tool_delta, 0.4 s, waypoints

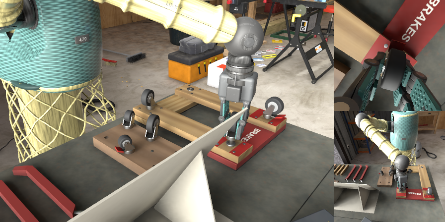R 167 415 698, 0 100 0, 92 0 -40, 24. Base. Camera 509, 0 47 88, 100 0 0

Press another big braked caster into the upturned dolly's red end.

R500500523501501499476 B500500500
